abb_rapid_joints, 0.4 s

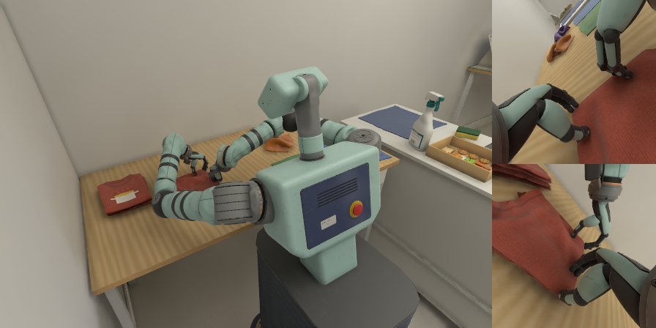R joints 109 16 -87 91 84 -98 132, 508 130 807, 0 0 -100, 100 5 0, 38, tips 13 14 104, 18 65 105, 3 64 105. L joints 67 41 -26 75 108 -95 -13, 634 159 804, 1 0 -100, -31 95 0, 38, tips 13 -14 104, 18 -65 105, 3 -64 105. Torso joints 131. Base. Camera -401 466 1523, 74 -39 -55, -48 -87 -4
T_ROB_R: MoveAbsJ [109.3,15.7,-87.0,90.7,84.2,-98.4,131.9], vmax, fine, tool0;
T_ROB_R: g_MoveTo 37.6;
T_ROB_R: Set_thumb [12.7,14.4,104.3];
T_ROB_R: Set_index [17.7,64.7,105.2];
T_ROB_R: Set_middle [3.4,64.5,104.9];
T_ROB_L: MoveAbsJ [66.7,40.9,-25.7,75.3,108.1,-95.5,-12.9], vmax, fine, tool0;
T_ROB_L: g_MoveTo 38.1;
T_ROB_L: Set_thumb [12.8,-13.9,104.2];
T_ROB_L: Set_index [17.7,-64.6,105.2];
T_ROB_L: Set_middle [3.2,-64.5,105.0];
Set_torso [131.2];
Set_base [0.0,0.0,0.0];

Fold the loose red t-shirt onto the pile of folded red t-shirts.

T_ROB_R: MoveAbsJ [109.2,15.5,-87.1,90.4,84.0,-98.3,131.8], vmax, fine, tool0;
T_ROB_R: g_MoveTo 37.4;
T_ROB_R: Set_thumb [12.8,14.2,104.3];
T_ROB_R: Set_middle [3.5,64.5,104.9];
T_ROB_L: MoveAbsJ [66.3,40.7,-25.7,75.2,107.8,-95.1,-13.3], vmax, fine, tool0;
T_ROB_L: g_MoveTo 38.4;
T_ROB_L: Set_thumb [12.8,-13.6,104.2];
T_ROB_L: Set_index [17.7,-64.7,105.2];
T_ROB_L: Set_middle [3.3,-64.6,104.9];
Set_base [-0.1,0.0,0.0];
